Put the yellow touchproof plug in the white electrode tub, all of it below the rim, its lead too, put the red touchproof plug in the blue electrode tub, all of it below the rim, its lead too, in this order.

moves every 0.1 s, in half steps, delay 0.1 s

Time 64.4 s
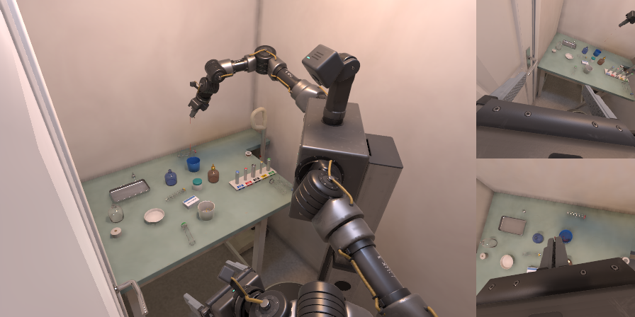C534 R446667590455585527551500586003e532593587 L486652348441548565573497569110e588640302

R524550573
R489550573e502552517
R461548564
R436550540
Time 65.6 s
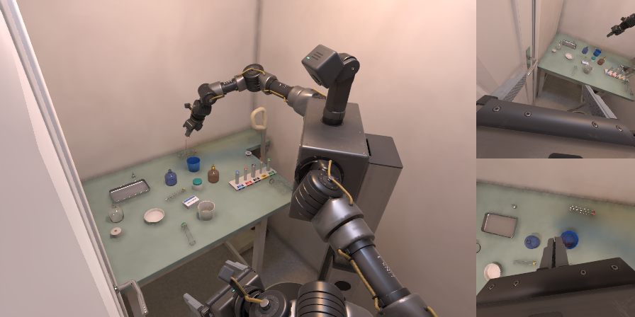C534 R437697590457586526551499586003e522613584 L486652348441548565573497569110e588640302

R569548521e548516540
R554550548e543518534
R529550566499500499500
R495548571
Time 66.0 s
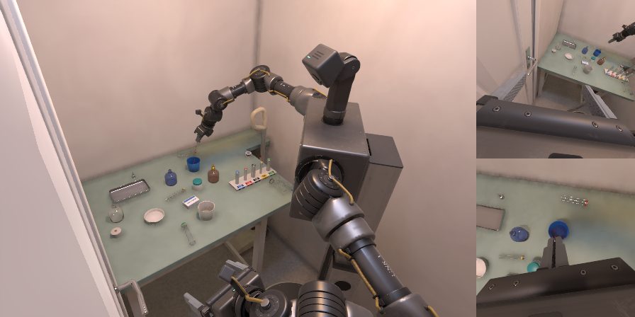C534 R449707596458587526551499586003e531617591 L486652348441548565573497569110e588640302

R467548564
R442548541500500500500
R429548515
R430548481501500499500
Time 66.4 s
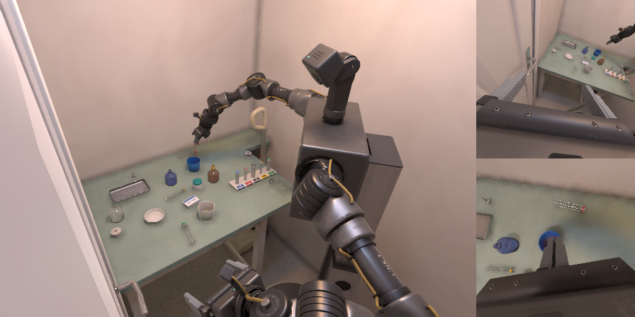C534 R442717607458587525551500586003e527625589 L486652348441548565573497569110e588640302

R442548456
R470546438500500500500
R498546433
R529546449
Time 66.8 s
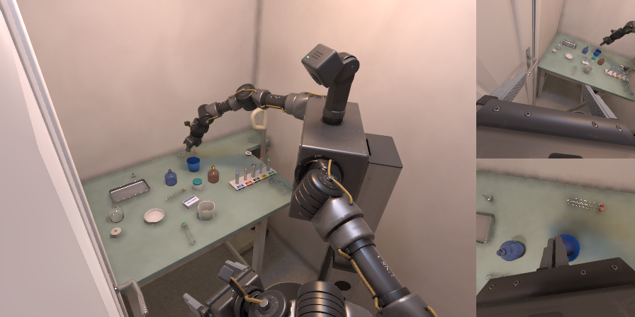C534 R433727598459588525551499586003e515634577 L486652347441548565573497569110e588640302

R546546473
R544546506
R527548526
R506548536499500499500
